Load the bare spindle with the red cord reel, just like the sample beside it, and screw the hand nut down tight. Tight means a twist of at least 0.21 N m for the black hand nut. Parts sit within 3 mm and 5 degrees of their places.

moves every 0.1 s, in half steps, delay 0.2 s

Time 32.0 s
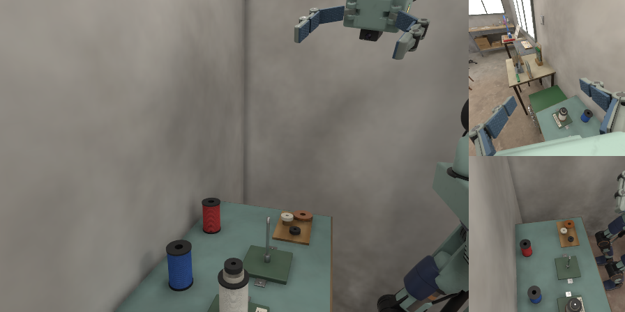C516 R540489359441546433420479556138e666433410

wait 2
R500504502502500500500
R500510506504500500500
R501516508506500498500
R499522512508498497500
R499526516512498497500
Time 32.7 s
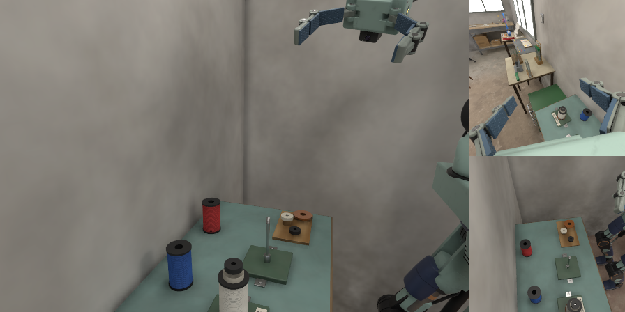C516 R540490360441547434420478556138e666433410

R501532520514498497500e494500506
R504538524516498497500e493498509
R502544528518498495500e490498505
R500546532522498494500e488498501
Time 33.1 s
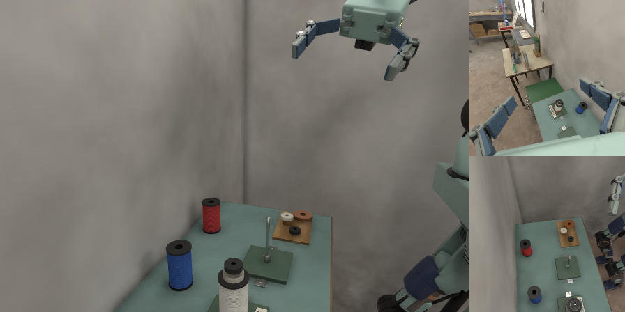C516 R541497364443554438419475553138e665433410

R503550538524498494500e488498501
R503552544526496494500e486498503
R504556550530496494500e484498503
R504558556532496494500e484496501
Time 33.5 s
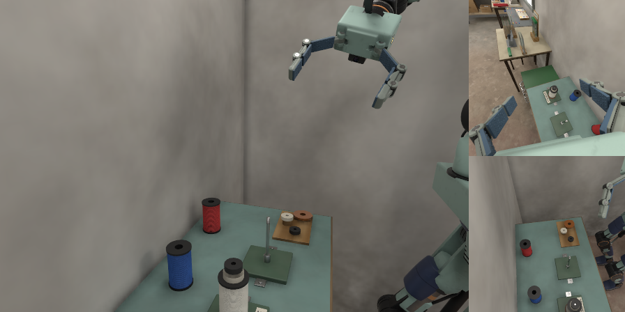C516 R541507372447566447417470547138e662432411

R507558562532494494500e482496499
R505558566534494493500e480498499
R505556572538494493500e480498501
R506554576540492495500e480498499
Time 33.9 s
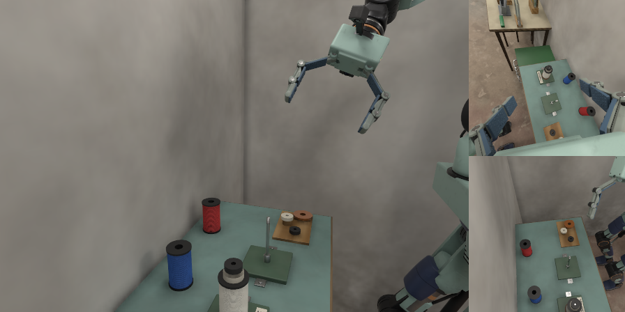C516 R542520385452579461414464535138e658431411

R504548582540490495500e478498498
R504546586542490495500e476498498
R503540590544488495500e476500498
R501534592544486495500e476500496
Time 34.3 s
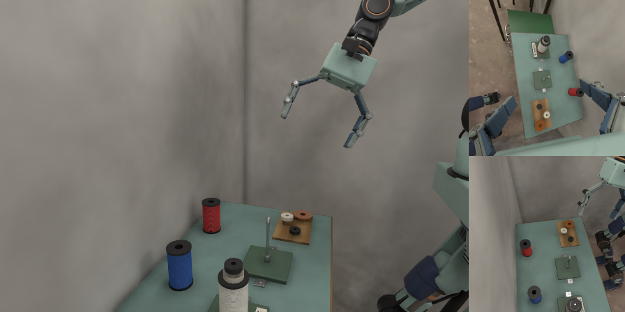C516 R543531402457589483410460518138e654431411

R497528590544486495500e473500494
R497528588548480494500e467500490
R500538584557466482500
R503550574562452465500
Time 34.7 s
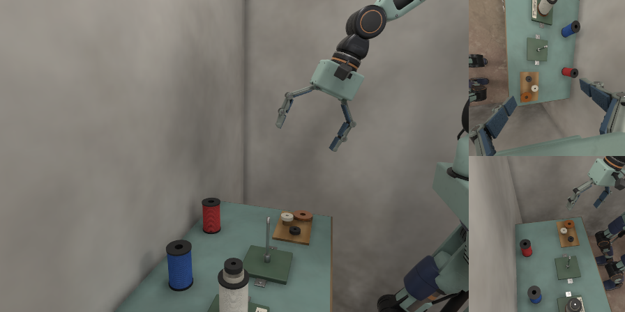C516 R543538422461592508408461493138e648431411

R505562564559446458500
R507574538534468467500
R512580503501502486500
R513580485480522499500e448514502
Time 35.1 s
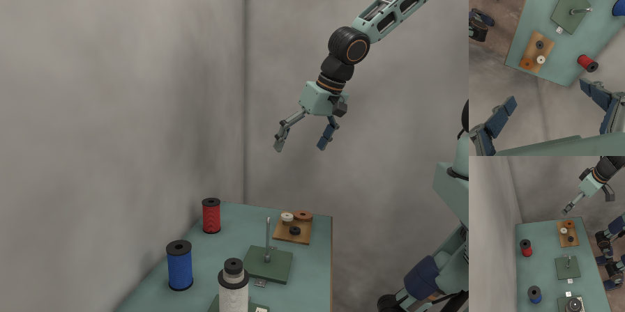C516 R544550437476591534413495452138e632432405

R515578483472528506500e457514519
R515576483471532508500e460514529
R513570481473532508500e460514535
R513564483473534508500e463516541
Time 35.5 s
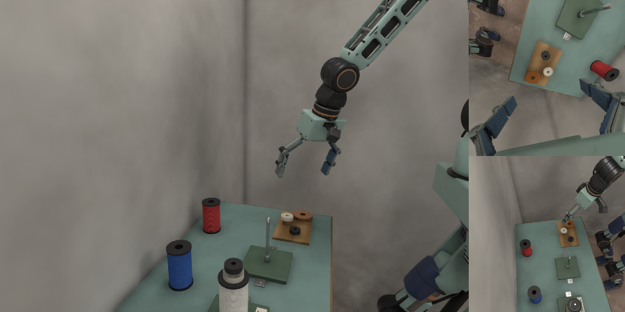C516 R547568434481595524406490467138e619436404

R511560485473536508500e465516545
R511556487471538508500e470518552
R507548489473540508500e476518558
R505544492475542510500e481520564
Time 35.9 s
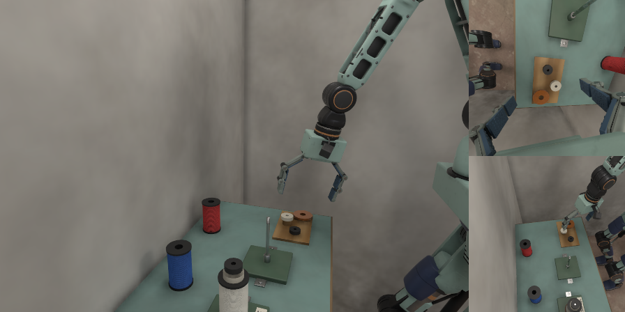C516 R549581431480597512402481493138e610439412

R505538492475542510500
R504532496477542510500
R502526500479542510500
R500522502479542510500
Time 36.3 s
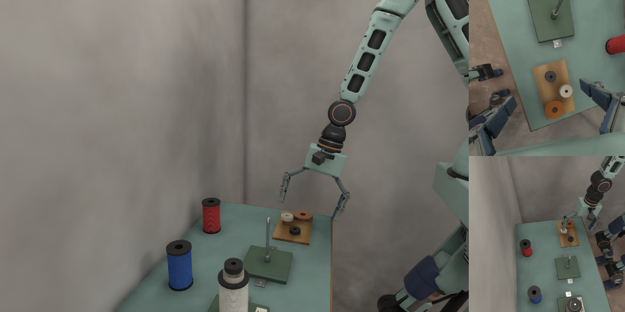C516 R550592429474597498408476532138e606444425

R499516508481542509500
R499510510483542509500
R499506512483542509500e525520570
R501504516483540509500
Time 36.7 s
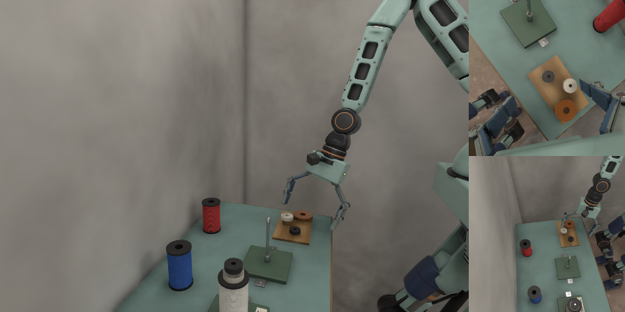C516 R550596430467594494423477560138e606448439

R501500520485538509500
R499498520486538507500e532520556
R501496520486536507500e534520552
R504494522488534507500e538518547
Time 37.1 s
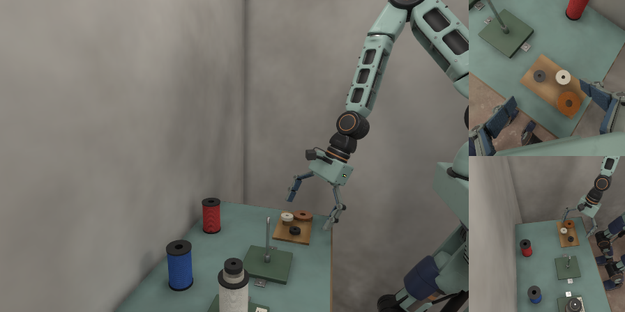C516 R550596434458591495451483586138e612452452

R504492522490534507500e539518543
R504492524490532505500e539518539
R504490524490528505500e539516535
R506490524490526505500e539514533
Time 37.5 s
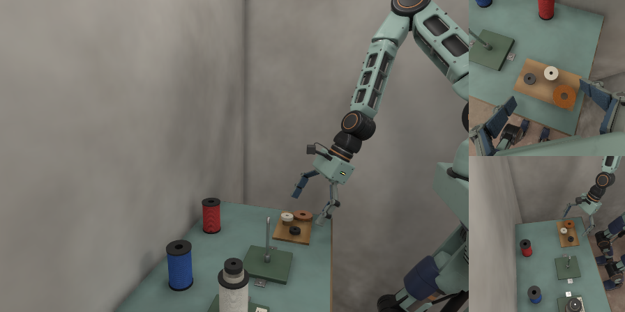C516 R551595438453588499474488596138e620456462

R506490522492526505500e536514529
R505490520494524504500e534514526
R507492518494520502500e532512520
R507492518494516502500e529510516
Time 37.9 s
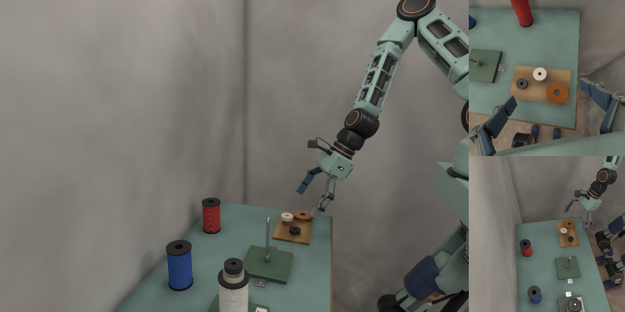C516 R552592444450587503498495600138e628459469

R505492516496514502500e525508514
R505494514498514502500
R505496510498510502500
R505496508498508502500
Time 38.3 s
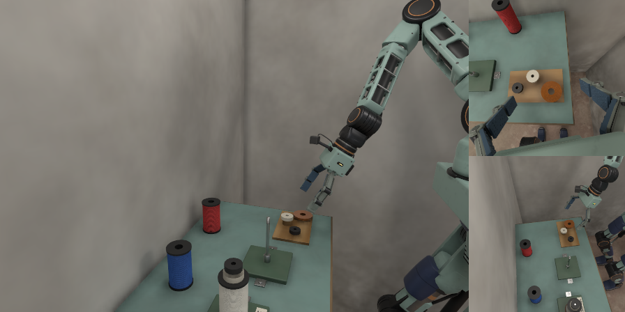C516 R554590448449586507511498599138e634461473

Re510504505
R500498502498502500500
hold
hold
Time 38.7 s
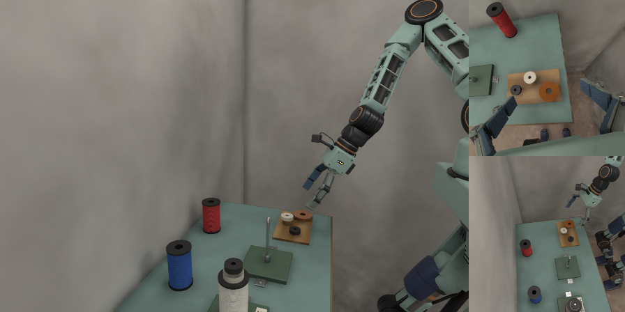C516 R554590449449586508516500599138e637462474

hold
R496510500502500500460
R492522501502500500460
R492530501500500500460
R496532500500500500460
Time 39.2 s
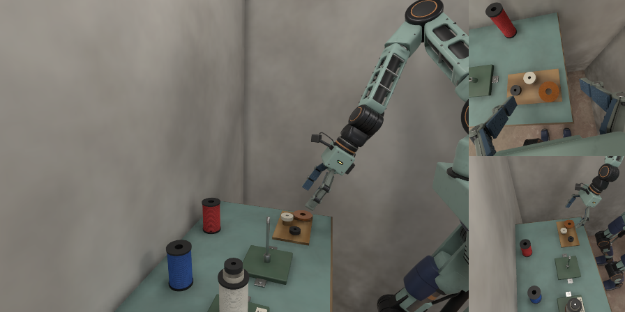C516 R554590449449586508516500599137e637463475

R500530500500500500460
R500526500500500500467
R500516500
R500508500
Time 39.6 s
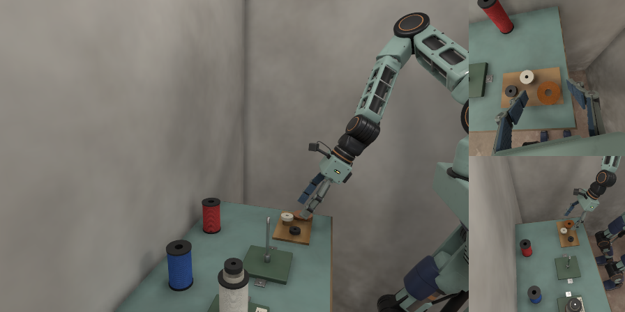C516 R553597449449586508516500599086e634471480

hold
hold
R500500500500500500477
hold
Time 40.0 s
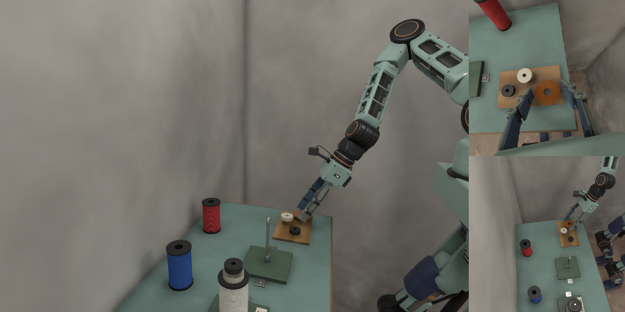C516 R553599450449586509516500599068e633474482

hold
hold
hold
hold
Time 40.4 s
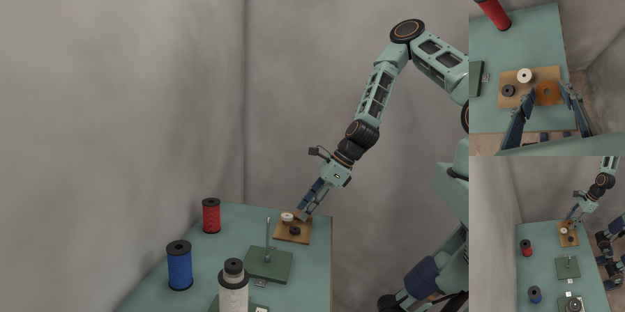C516 R553599450449586509516500599056e633474482

R500482498
R496462494500498500500
R486444477500496500500
R475434460500496500500e485428437
R464434445500496500500e475428428
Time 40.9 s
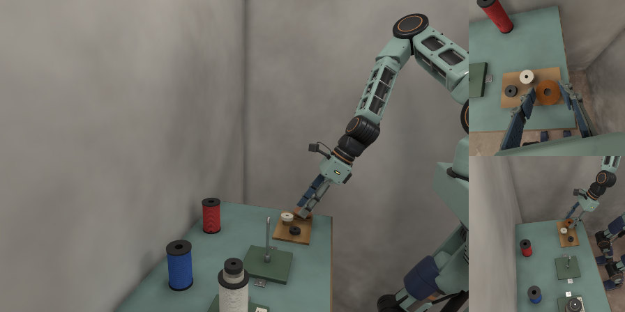C516 R553595449449586508516500599056e634469479

R459438435500494500500e470436422
R457442429500492500500e470442420
R454446427500492500500e472450420
R450450425500494500500e474460424
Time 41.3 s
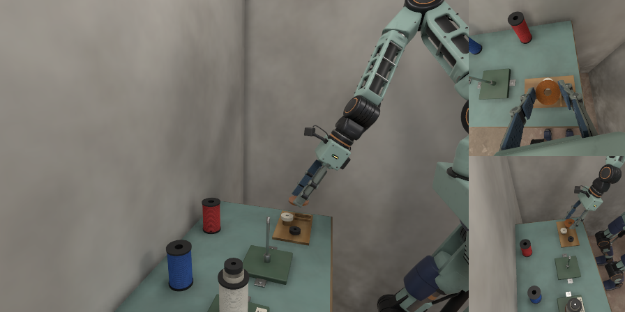C516 R546581438449586507512500599056e629454463

R450454425500494500500e475470432
R450456421498492502500e474482448
R450462421498492502500e472494468
R450470421500494500500e463506483
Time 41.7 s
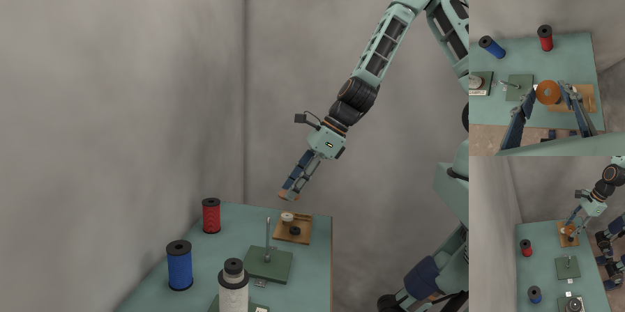C516 R537571423449586505508499600056e622444446

R450478419500494500500e451516490
R456494427500494500500
R466512444498496502500
R480522467498496502500
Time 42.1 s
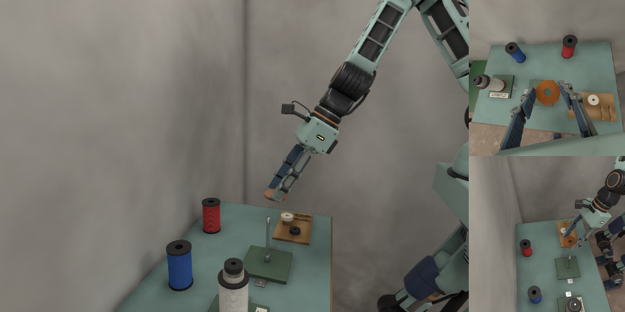C516 R524563403449586502502499600056e614445441

R491524489
R498516500
hold
hold
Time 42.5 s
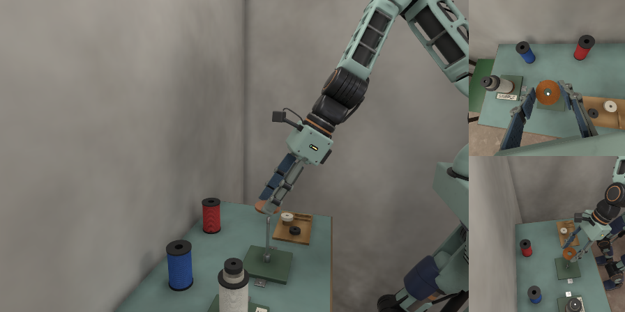C516 R519567395448586500499500600056e604450440

hold
R502514496
R506532494
R504556496
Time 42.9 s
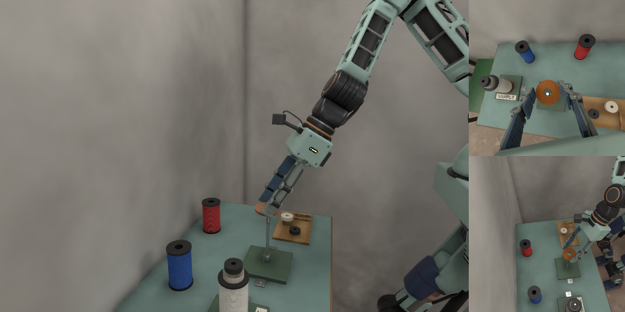C516 R519568395448585500499500600056e604450441

R502574498e445554520
R500582500e440566527
R502580502e444568524
R502564500e457558517
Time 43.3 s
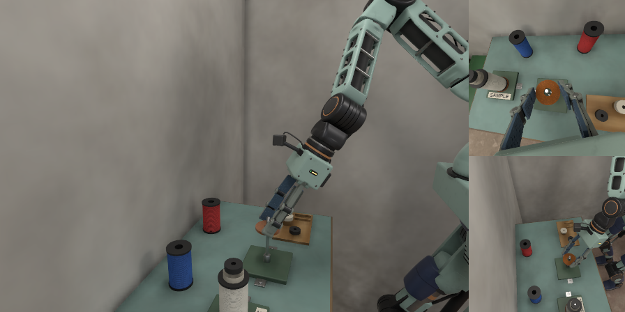C516 R520582394448586500499500600056e596457443

R502552500e469548514
R500540500e477536508
R500530500e482530507
R502526500e486522505
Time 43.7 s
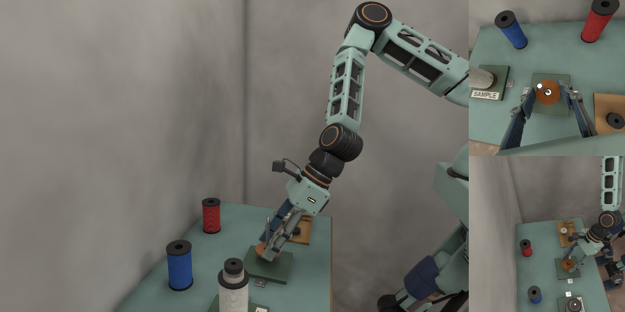C516 R520595394448586500499500600056e586470447

R502522502502500500517e488520503
R500512500
R500504500500500498500
hold
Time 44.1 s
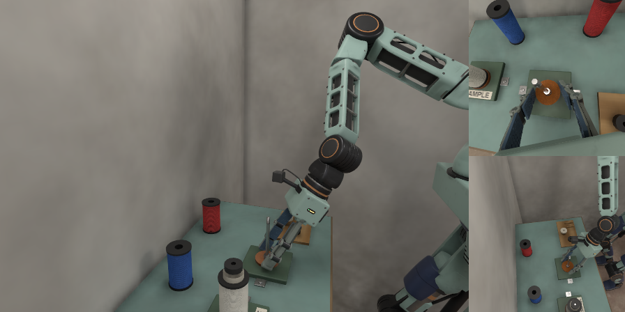C516 R520600394448585500499499600061e582476449

hold
hold
R500480498
R500456498
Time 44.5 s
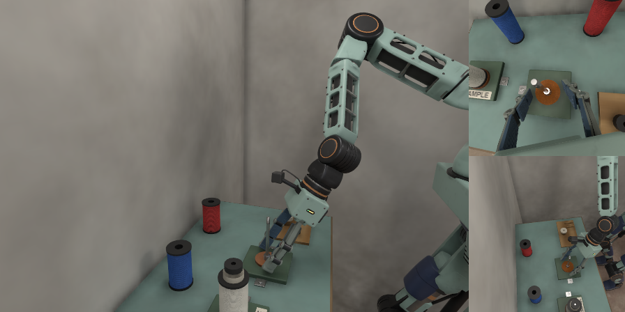C516 R520601394449586500499500600073e582476449

R500428500500502502500
R498410504
R491400511500502502500e567420479
R478404522500504504500
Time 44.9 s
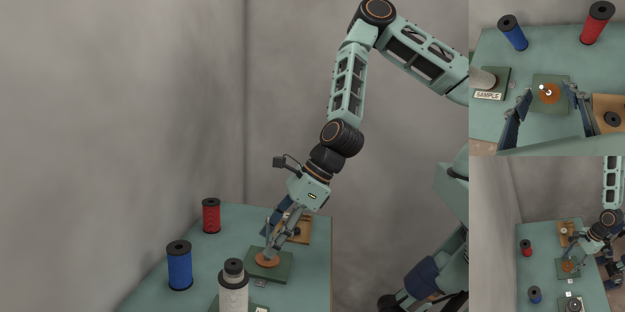C516 R520589394448585500500500600073e587468446

R459424543500504504500
R442440562498504504503
R433458575498504504503
R432474579500504506495
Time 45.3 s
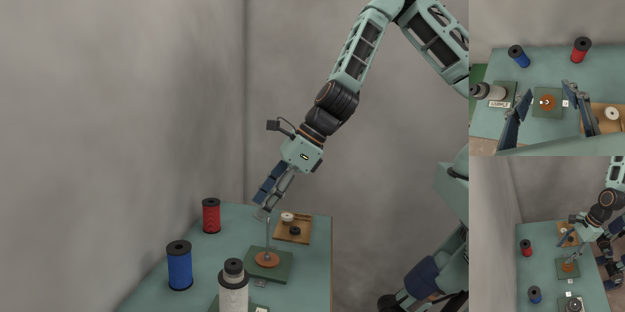C516 R513570401446584502503499600073e601453442

R428488580500504506500e491528537
R428498582500504506500e483538541
R430510581500504506500e479542538
R432520577500504506500e474546534
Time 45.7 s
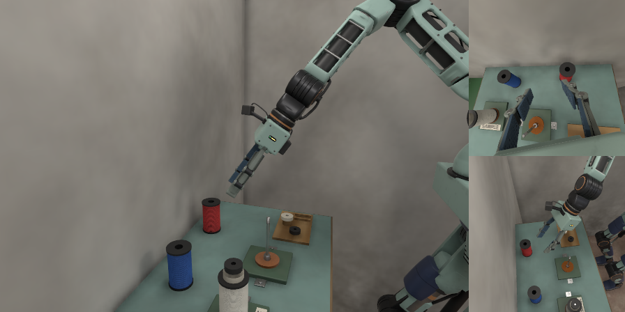C516 R500565416443582503505500600070e602455448

R442536562500504506500e470548526
R458546549e469546518
R476544526500502504500e475534510
R493534509e482520503
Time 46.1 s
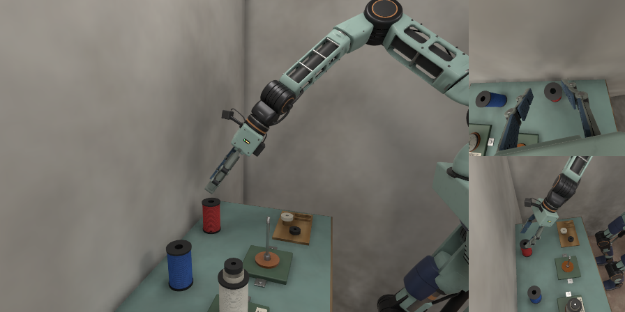C516 R486570433441581504508500600070e597466456

R500518498
hold
hold
R500500500
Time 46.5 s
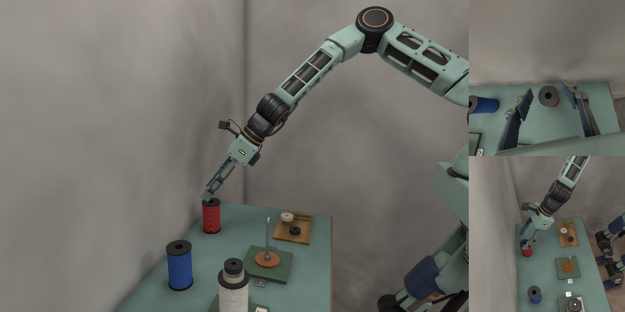C516 R483577437440580505509501600070e593471458

R500504500500500500503
R502520498502500500503
R504538496502500500492
R504560496
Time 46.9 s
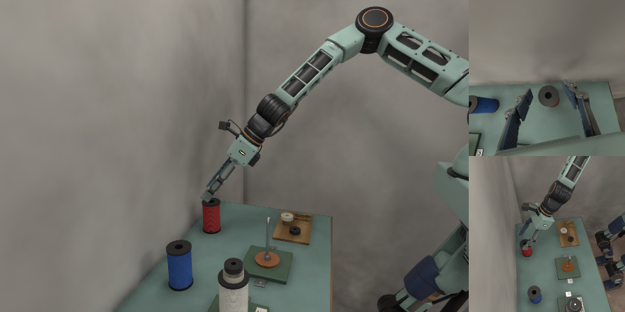C516 R483578437439579505509500600073e593471458

R502572500
R500562500
R502546500
R502524500
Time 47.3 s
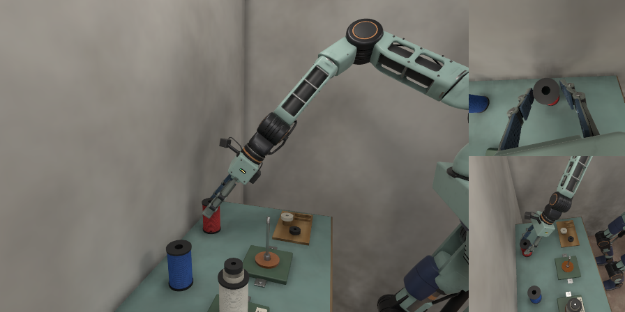C516 R483591436440580506509500600064e588478459

R500508500
R500500500
R500500500500500500476
hold
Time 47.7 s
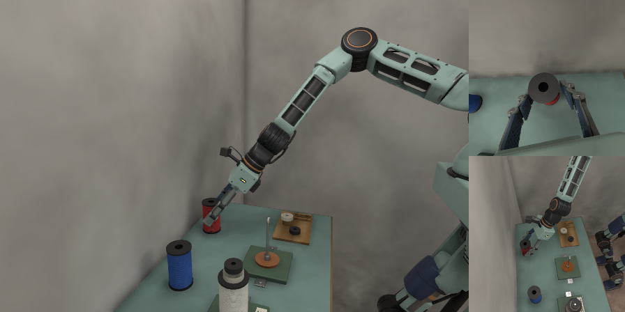C516 R483596436440579506509500600064e586483461

R500500500
hold
hold
hold
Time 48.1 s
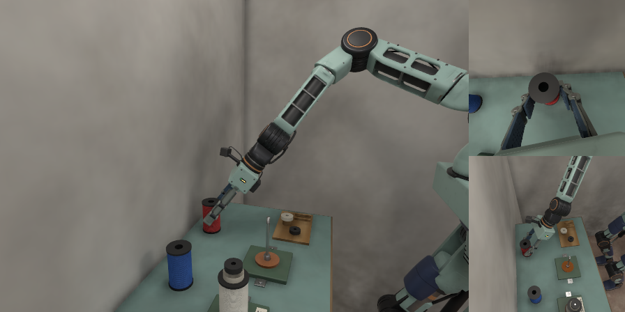C516 R483596436440579506509500600052e586483461

R502480498
R506458494e516468493
R518436479500498500500e525448486
R533424463e535432479
R544422451500496498500e540426473
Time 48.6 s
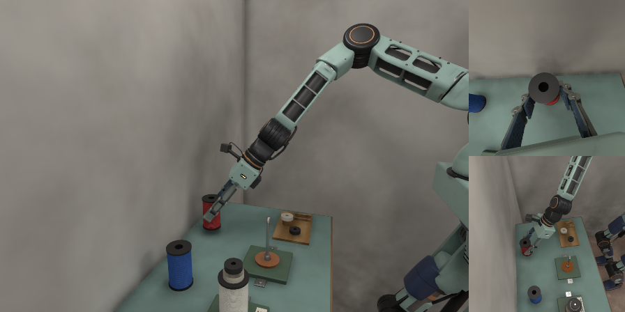C516 R484591435439579506509500600052e588480460

R550426444500496498500
R554432438500496500500
R557436434500496500500
R561442431500496498500
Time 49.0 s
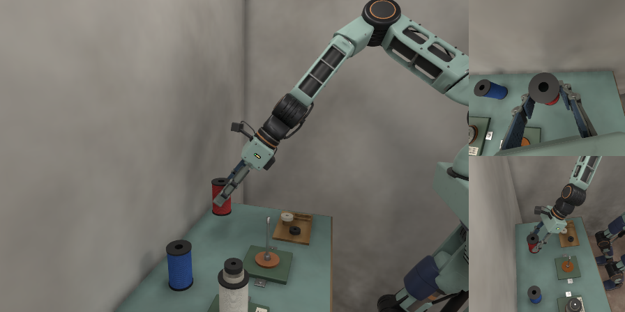C516 R493575425439579504506500600052e596464454

R561446429500494498500
R563450427e547450456
R565460427498496500500
R559482433498496500500
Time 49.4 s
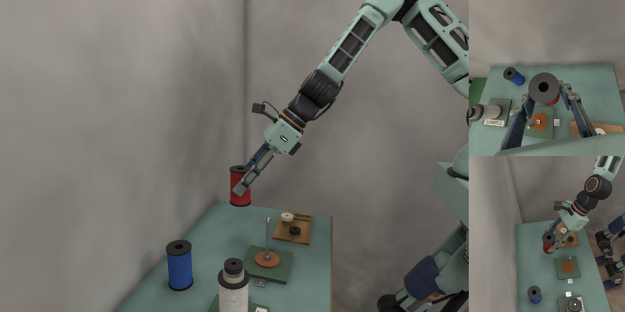C516 R506561411439579502503499600052e607450445

R550502442500496498500
R529520464
R511526487
R502520498
